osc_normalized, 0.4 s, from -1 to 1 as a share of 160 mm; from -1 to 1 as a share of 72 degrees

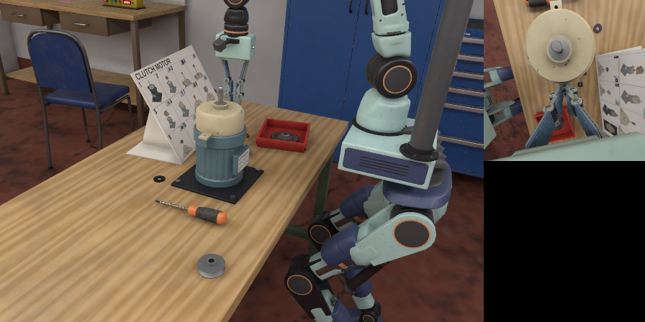R 421 123 214, -1 0 -100, 99 16 0, 10. Base. Camera -41 1136 606, 35 -82 -46, -91 -41 4

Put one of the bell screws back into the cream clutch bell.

[0.000, 0.002, -0.101, -0.008, -0.005, -0.070, 1.00, 0.000, 0.000, 0.000]
